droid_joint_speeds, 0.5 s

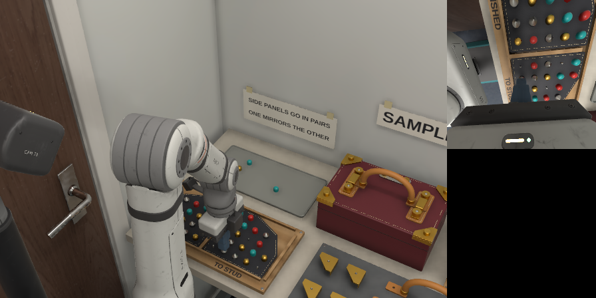R joints -13 1 142 0 37 -74, 350 66 847, 0 0 -100, 100 -5 0, 0. Torso joints 372. Camera -344 -394 1849, 64 41 -65, 50 -86 -5

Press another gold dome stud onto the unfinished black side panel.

[-0.09, 0.14, -0.22, 0.00, 0.08, 0.09, 0.82, 0.001]
